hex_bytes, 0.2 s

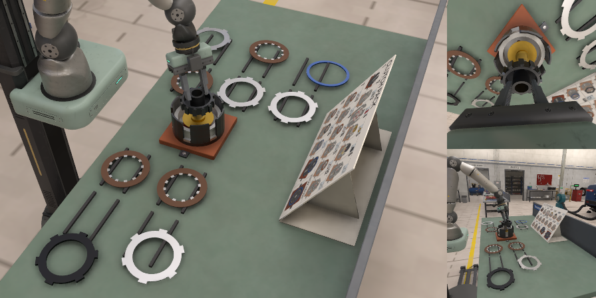R -86 1012 1168, 14 95 -28, 89 0 45, 39. Base. Camera 1178, -1 73 69, 100 1 0

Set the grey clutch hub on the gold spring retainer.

8B68387E4800800800B7E800800800
